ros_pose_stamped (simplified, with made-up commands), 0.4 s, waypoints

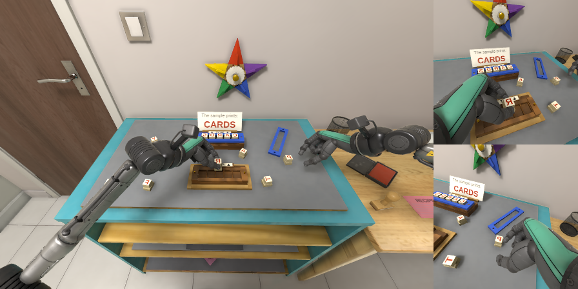R 508 -267 83, -2 49 -87, 100 1 -2, 17, tips 15 24 125, 15 69 126, 6 44 75, -10 40 66, -22 39 60. L 471 13 94, 0 -65 -76, -100 -1 1, 7, tips 16 -32 125, 15 -62 126, 7 -45 62, -10 -43 56, -22 -42 51. Base. Head 1 36. Camera 145 2 474, 73 2 -69, 2 -100 0
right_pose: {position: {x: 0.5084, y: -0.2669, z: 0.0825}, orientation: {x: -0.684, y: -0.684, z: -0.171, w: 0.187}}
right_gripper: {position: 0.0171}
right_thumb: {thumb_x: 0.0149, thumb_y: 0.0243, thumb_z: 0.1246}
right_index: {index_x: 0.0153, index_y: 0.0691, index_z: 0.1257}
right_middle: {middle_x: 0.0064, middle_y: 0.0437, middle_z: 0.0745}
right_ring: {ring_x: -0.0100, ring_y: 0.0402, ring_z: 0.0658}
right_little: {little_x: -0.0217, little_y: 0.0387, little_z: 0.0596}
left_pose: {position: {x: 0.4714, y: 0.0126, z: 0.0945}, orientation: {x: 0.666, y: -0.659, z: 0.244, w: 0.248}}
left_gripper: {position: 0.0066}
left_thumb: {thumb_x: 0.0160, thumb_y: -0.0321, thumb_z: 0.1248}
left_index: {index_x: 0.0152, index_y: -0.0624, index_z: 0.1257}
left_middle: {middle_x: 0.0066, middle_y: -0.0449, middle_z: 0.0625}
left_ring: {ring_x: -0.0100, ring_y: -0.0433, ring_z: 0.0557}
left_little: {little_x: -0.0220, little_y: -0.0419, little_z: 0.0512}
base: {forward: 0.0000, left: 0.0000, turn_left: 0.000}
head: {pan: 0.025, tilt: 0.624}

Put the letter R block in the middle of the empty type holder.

right_pose: {position: {x: 0.5084, y: -0.2668, z: 0.0826}, orientation: {x: -0.684, y: -0.684, z: -0.171, w: 0.187}}
right_gripper: {position: 0.0173}
right_thumb: {thumb_x: 0.0149, thumb_y: 0.0242, thumb_z: 0.1247}
right_index: {index_x: 0.0150, index_y: 0.0688, index_z: 0.1257}
right_middle: {middle_x: 0.0064, middle_y: 0.0436, middle_z: 0.0746}
right_ring: {ring_x: -0.0100, ring_y: 0.0402, ring_z: 0.0659}
right_little: {little_x: -0.0215, little_y: 0.0388, little_z: 0.0596}
left_pose: {position: {x: 0.4703, y: 0.0112, z: 0.0930}, orientation: {x: 0.663, y: -0.665, z: 0.248, w: 0.238}}
left_gripper: {position: 0.0000}
left_thumb: {thumb_x: 0.0160, thumb_y: -0.0471, thumb_z: 0.1198}
left_index: {index_x: 0.0181, index_y: -0.0479, index_z: 0.1209}
left_middle: {middle_x: 0.0066, middle_y: -0.0449, middle_z: 0.0624}
left_ring: {ring_x: -0.0101, ring_y: -0.0435, ring_z: 0.0555}
left_little: {little_x: -0.0216, little_y: -0.0420, little_z: 0.0513}
head: {pan: 0.023, tilt: 0.621}
